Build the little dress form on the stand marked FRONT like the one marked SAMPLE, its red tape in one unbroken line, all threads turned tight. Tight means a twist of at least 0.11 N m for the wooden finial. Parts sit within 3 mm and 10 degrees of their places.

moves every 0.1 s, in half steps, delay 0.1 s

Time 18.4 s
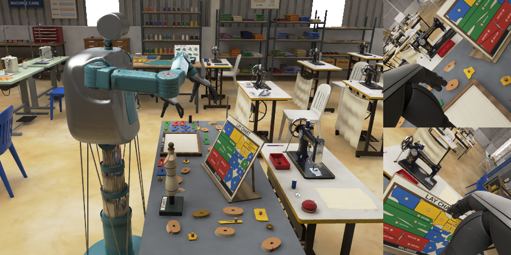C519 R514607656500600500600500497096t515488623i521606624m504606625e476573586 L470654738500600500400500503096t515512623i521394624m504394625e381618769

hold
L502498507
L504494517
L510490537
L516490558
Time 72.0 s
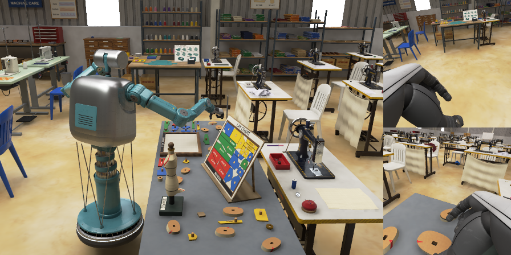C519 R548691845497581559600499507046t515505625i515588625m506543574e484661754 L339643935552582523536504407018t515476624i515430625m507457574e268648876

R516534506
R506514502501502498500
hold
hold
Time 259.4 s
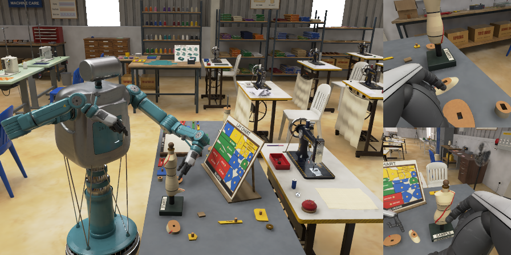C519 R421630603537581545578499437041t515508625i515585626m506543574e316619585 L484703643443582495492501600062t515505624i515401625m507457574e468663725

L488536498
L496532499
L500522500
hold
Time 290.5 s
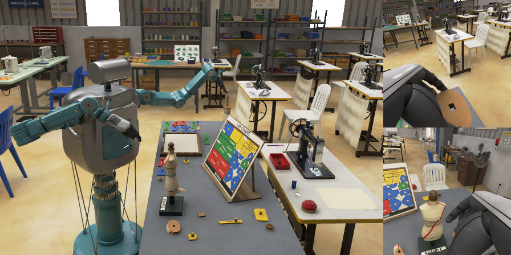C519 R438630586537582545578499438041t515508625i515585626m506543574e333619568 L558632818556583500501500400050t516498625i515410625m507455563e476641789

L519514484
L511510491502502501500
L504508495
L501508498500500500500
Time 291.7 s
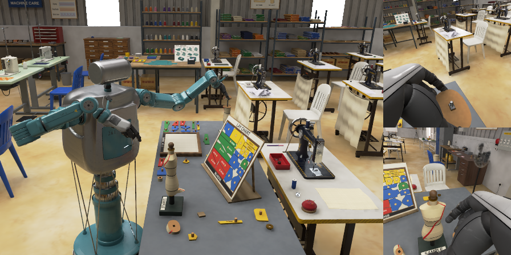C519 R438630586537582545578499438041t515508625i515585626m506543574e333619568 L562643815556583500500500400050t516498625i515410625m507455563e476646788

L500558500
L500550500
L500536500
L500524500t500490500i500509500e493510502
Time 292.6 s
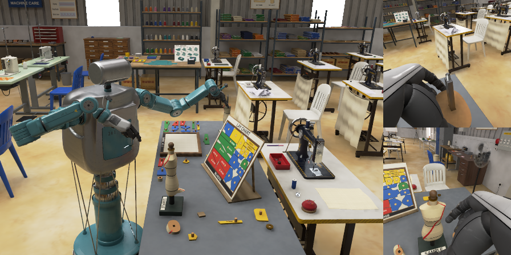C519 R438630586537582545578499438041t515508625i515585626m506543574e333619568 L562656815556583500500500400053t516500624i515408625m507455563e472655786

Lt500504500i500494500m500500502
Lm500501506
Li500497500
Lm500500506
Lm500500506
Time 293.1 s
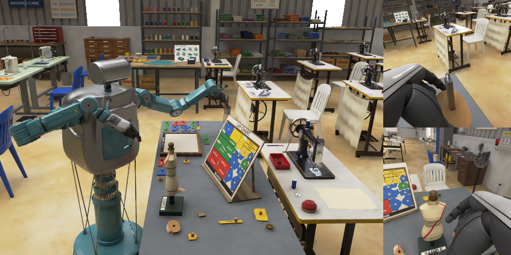C519 R438630586537582545578499438041t515508625i515585626m506543574e333619568 L562656815556583500500500400059t515504624i515402625m507456568e472655786

hold
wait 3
L502500501
hold
hold
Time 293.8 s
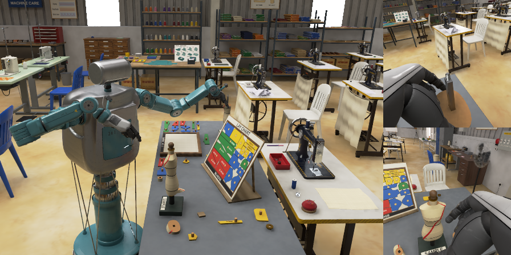C519 R438630586537582545578499438041t515508625i515585626m506543574e333619568 L562656815556583500500500400059t515504624i515402625m507456574e472655786

hold
R505508494t500493500i500508500 L491490498
R512518486t500487500i500513500 L481480492
R523536473501504498500t500484499i500513500 L465468473500504500500
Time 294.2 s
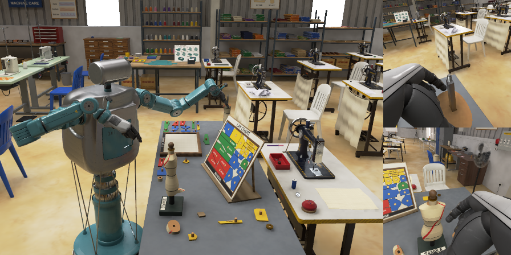C519 R438631585537582545578499438047t515505625i515590626m506543574e334619568 L561655815556583500500500400059t516504624i515402625m507456574e472655786

R532554462501510498500i500510499 L454460453499512502500
R539570451503516497500 L445460435500522503500
R543578447505520497500t500498500 L443462422500530503500e483518501
R544580445505524494500 L445466414500536503500e487516500
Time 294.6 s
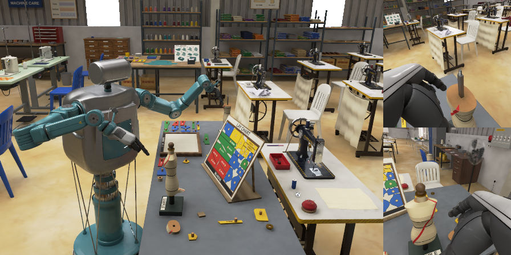C519 R446643577541580543573499432066t515491624i515601625m506543574e336623567 L551647804555583494489500401059t516504624i515402625m507456574e470658786

R545580447504528493500 L449470412500538503500e493512496
R545580447504530493500 L453476410499540502500e492506504
R545578447505532494500 L454478409499542502500e481486526
R544578448505532491500 L456482407500542503500e476472537
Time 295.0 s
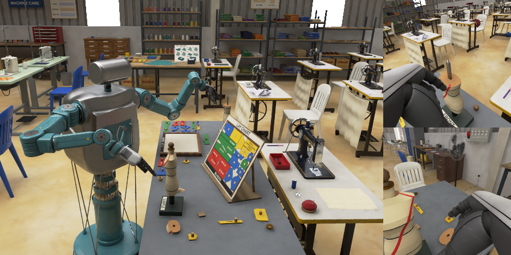C519 R455660565553577537558499419067t515491624i515601625m506543574e342629566 L540641784552583480463501407059t516504624i515402625m507456574e467661786

R546576449503532490500 L455482404500542503500e481468531
R547580448504532493500 L458484401499540502500e492474519
R547580448502530494500 L459486400499540502500e499472517
R546582449501526493500 L461488398499540502500e499462520
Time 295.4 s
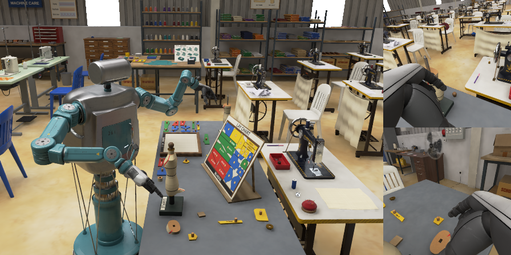C519 R465676554563573527539500408067t515491624i515601625m506543574e351638567 L530637764543584467438501422059t516504624i515402625m507456574e464656793

R544582451501522493500 L461488398499538502500e499452523
R539578457501518496500 L462490397497536500500e505450515
R531572466500512497500 L465492396496536502500e517456504
R521554478 L468490402496534502500
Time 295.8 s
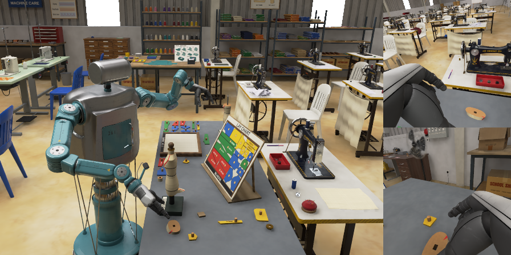C519 R474693544569570518526500403067t515491624i515601625m506543574e362648570 L521635742533584457420501441059t516504624i515402625m507456574e464647797

R509534489 L473490411497528500500
R504516495 L482492435497518500500
L491494458497510500500
L497496482
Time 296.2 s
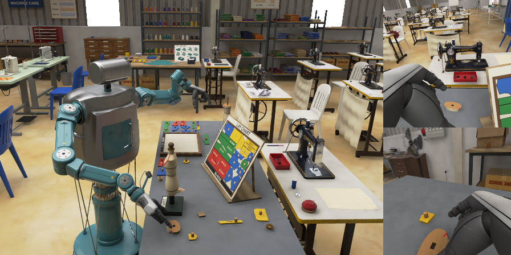C519 R476700542570570517525499403067t515491624i515601625m506543574e367652573 L516633726525583451411500455059t516504624i515402625m507456574e469638796

hold
hold
hold
R504502501e501510496 L501500498e505506497
R510506503e508512499
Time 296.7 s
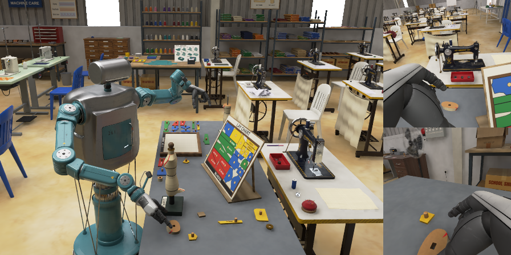C519 R476700542570570517524499403067t515491624i515601625m506543574e367653573 L516633724524583450410500456059t516504624i515402625m507456574e470636795

R517512504e517512504
R523514504e525508511
R520524507500502500500e527512515 L499500502
R517528504
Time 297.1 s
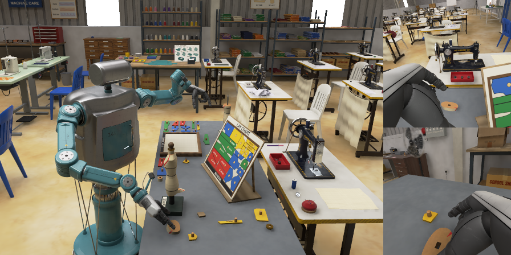C519 R480702542570570517524499403067t515491624i515601625m506543574e370655574 L516633724524583450410500456059t516504624i515402625m507456574e471637795

R509530502
R502528501
R500522500
R500516500
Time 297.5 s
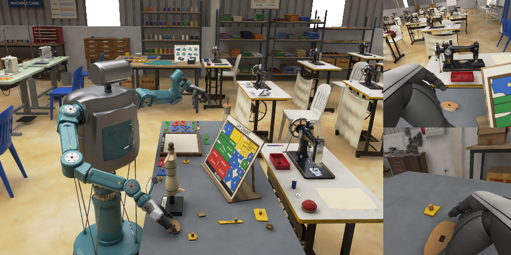C519 R482708543570570516524499403067t515491624i515601625m506543574e374658577 L516633724524583450410500456059t516504624i515402625m507456574e471637795

hold
hold
hold
Rt500506500i500496500
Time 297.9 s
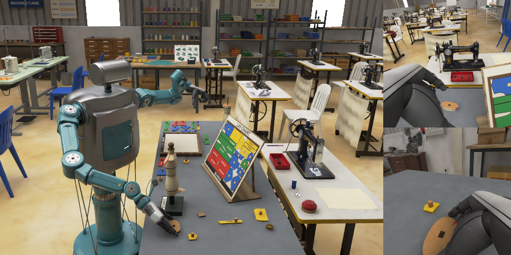C519 R482710543570570516524499403067t515491624i515601625m506543574e374659577 L516633724524583450410500456059t516504624i515402625m507456574e471637795

Ri500496500
Rt500505500i500498500
Rt500505500i500503499
Rt500504501i500504499m500500499
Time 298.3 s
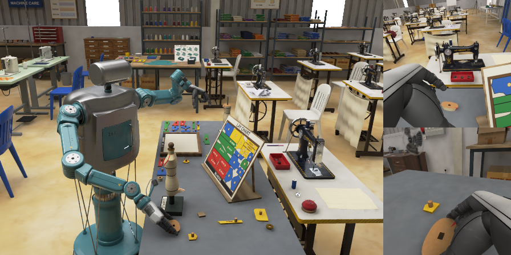C519 R482710543570570516524499403057t515496624i515594627m506543574e374659577 L516633724524583450410500456059t516504624i515402625m507456574e471637795

Rt500508501i500499500m500500497
Rt500511501i500493501
Rt500510501m500500497
Rt500511501i500493501m500500497
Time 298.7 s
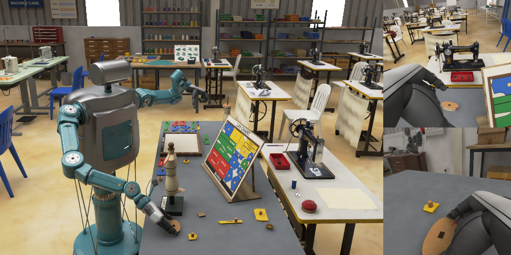C519 R482710543570570516523499403055t515499624i515594627m506544572e374659577 L516633724524583450410500456059t516504624i515402625m507456574e471637795

Rm500500497
Rm500500497
Rm500500497
hold
Rm500500497
hold
R502502501
Rt501512501m500501498
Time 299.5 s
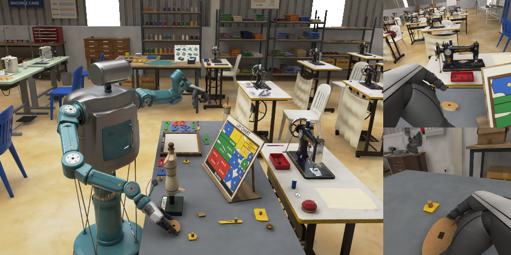C519 R482710543570570516523499403055t515498624i515594627m506544565e374659577 L516633724524583450410500456059t516504624i515402625m507456574e471637795

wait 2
R500490500
R498476499
R494452492501502498500
R489432485501506496500
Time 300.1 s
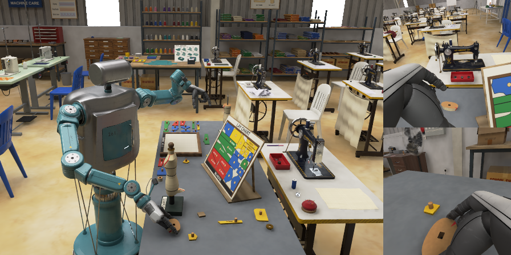C519 R482708543570570516523499403055t516498624i515593627m506545563e374658577 L516633724524583450410500456059t516504624i515402625m507456574e471637795

R483412480502512494500e470466474
R478400476501518493500e468462476
R473396477501526493500e473466480
R473396480501530493500e482470484
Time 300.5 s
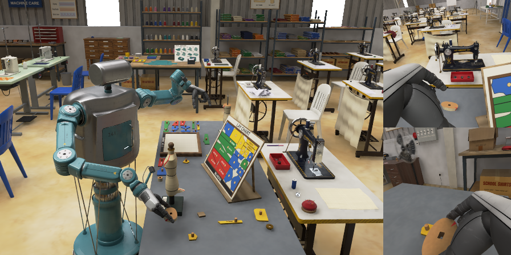C519 R478691539574567511515499401055t516498624i515593627m506545563e368652572 L516633724524583450410500456059t516504624i515402625m507456574e471637795

R476400482500536494500e496472489
R478402486500540497500e512472495
R481402492501542498500e525470498
R481404497500544500500e540466502
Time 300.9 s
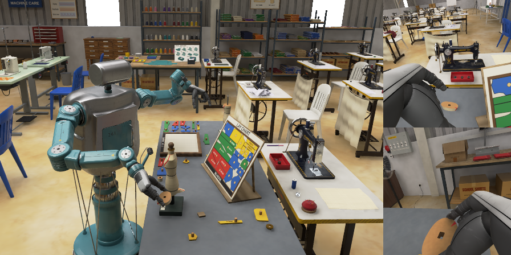C519 R473669534577564491489499401055t516498625i515593627m506545563e366646569 L516633724524583450410500456059t516504624i515402625m507456574e471637795

R483406501500546503500e553460506
R488404508500548503500e563454512
R490402515502546504500e571450518
R492402525502542504500e571446524
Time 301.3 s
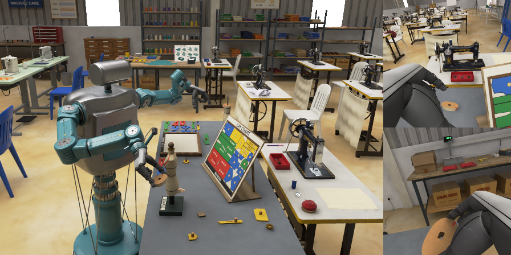C519 R469649533569564467458500409055t516498625i515593627m506545563e376637570 L516633724524583450410500456059t516504624i515402625m507456574e471637795

R496412533502532504500e560448525
R500426534500520503500e544454522
R501448527502510501500
R500470518
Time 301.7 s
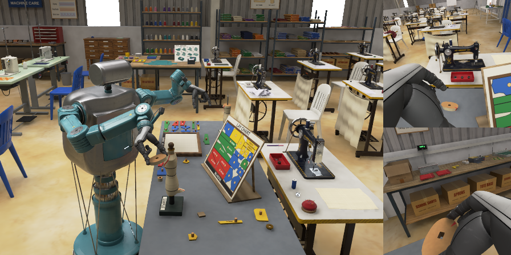C519 R467630539559566453438499422055t516498625i515593627m506545563e388627575 L516633724524583450410500456059t516504624i515402625m507456574e471637795

R502488510499502502500
hold
hold
hold
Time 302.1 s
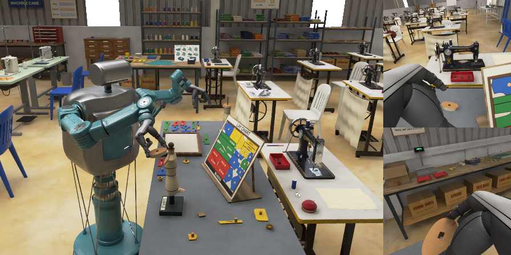C519 R467626541557566451436499423055t516498625i515593627m506545563e390624576 L516633724524583450410500456059t516504624i515402625m507456574e471637795

B500502502
R500500500 B499507508
B497515516
B495523525
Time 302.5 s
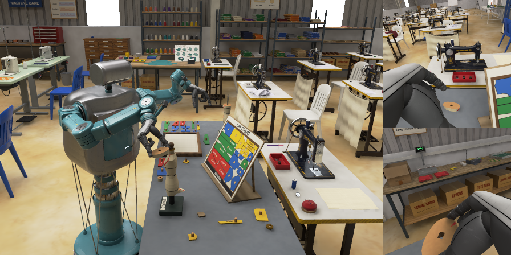C519 R470626544558566453437499422055t516498625i515593627m506545563e392624577 L516633728525583450411500454059t516504624i515402625m507456574e471637797

B494530533
B492537541
B490543549
B489548556
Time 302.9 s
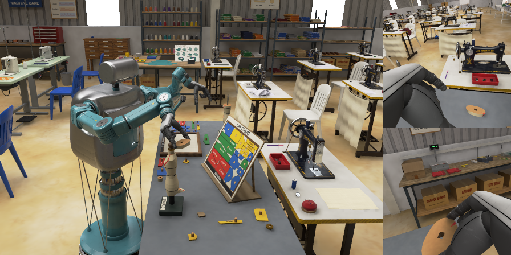C519 R493626568563566459446499416055t516498625i515593627m506545563e409624591 L519633756530583453416500445059t516504624i515402625m507456574e467637817

B488553561
B486558566
B485562570
B484565574
